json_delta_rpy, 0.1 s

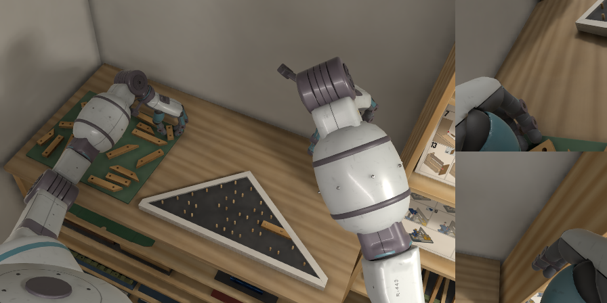R 716 61 568, 0 0 -100, 100 0 0, 119, tips 21 -14 152, 30 130 154, 6 130 155. L 679 693 31, -2 0 -100, -88 48 2, 25, tips 22 -35 154, 34 -81 154, 9 -81 155. Base. Camera 54 -342 1391, 41 48 -78, 78 -62 3

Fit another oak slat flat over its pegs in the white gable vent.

{"left": {"position": {"x": -0.3, "y": -0.4, "z": -1.0}}}
